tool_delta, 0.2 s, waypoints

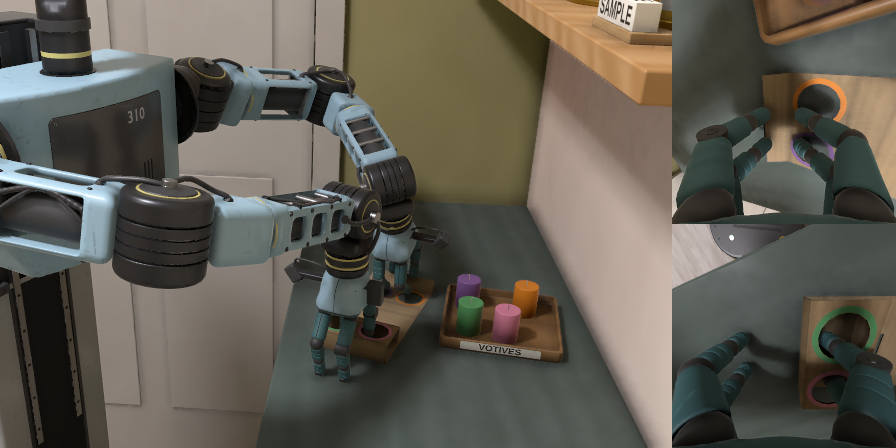R 30 578 904, 1 100 2, 39 -2 92, 70, tips 19 -43 131, 19 43 131, -19 43 131, -19 -43 131. L 126 573 1133, 16 92 36, -36 40 -85, 24, tips 19 18 130, 19 -22 131, -19 -21 131, -19 18 130. Base. Camera 593, 1 39 92, 100 -3 0

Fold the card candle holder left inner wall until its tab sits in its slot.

R500499511500500500501t500500500i500500501m500501500r500500500 L502500501503500500486t499492498i500513496m500513496r500490497 B500500500
